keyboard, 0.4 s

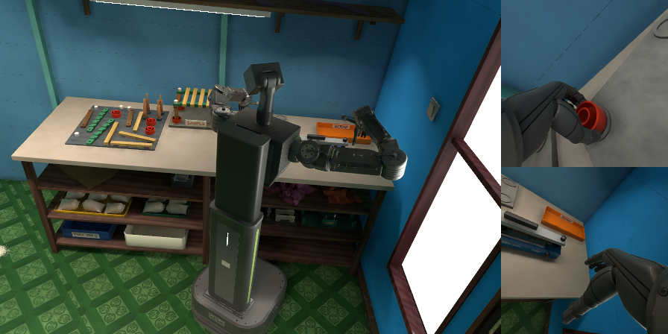R 578 908 1502, 0 100 0, 52 0 85, 81, tips 13 -10 103, 18 89 104, 3 90 105, -11 90 102, -24 88 86. L 60 1138 2085, 0 100 1, -3 1 -100, 49, tips 13 -8 105, 18 -69 105, 3 -70 106, -11 -64 102, -23 -66 91. Base. Camera 1184, 5 59 80, 100 -8 0

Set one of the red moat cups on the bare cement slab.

L> f4 x15
